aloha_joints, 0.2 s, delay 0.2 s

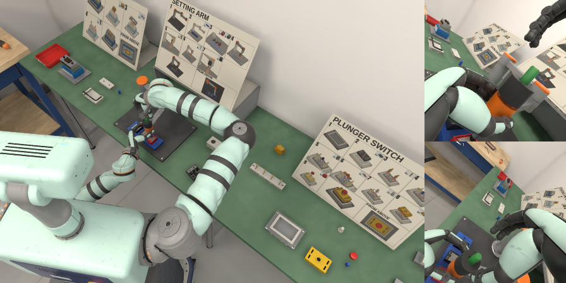R joints 90 47 -75 98 101 -57 37, 496 6 208, -4 8 -100, 60 80 4, 57, tips 12 4 104, 20 74 105, 6 74 105. L joints 16 8 -43 106 -39 -62 167, 498 6 109, 77 -63 -9, -63 -77 0, 25, tips 13 -19 105, 20 -58 105, 5 -57 105. Torso joints 322. Base. Camera -136 -354 1089, 53 9 -85, 16 -99 0
[0.272, 0.135, -0.751, 1.842, -0.676, -1.082, 2.917, 0.31, 0.013, -0.019, 0.105, 0.020, -0.058, 0.105, 0.005, -0.057, 0.105, 1.574, 0.820, -1.313, 1.717, 1.764, -0.992, 0.652, 0.71, 0.012, 0.004, 0.104, 0.020, 0.074, 0.105, 0.006, 0.074, 0.105, 0.322, 0.000, 0.000, 0.000]

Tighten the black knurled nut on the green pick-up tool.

[0.271, 0.139, -0.753, 1.847, -0.674, -1.080, 2.913, 0.13, 0.015, -0.050, 0.093, 0.018, -0.040, 0.100, 0.004, -0.040, 0.097, 1.496, 1.098, -1.283, 2.008, 1.487, -0.840, 1.368, 0.70, 0.013, 0.005, 0.104, 0.020, 0.074, 0.105, 0.006, 0.074, 0.105, 0.322, 0.000, 0.000, 0.000]
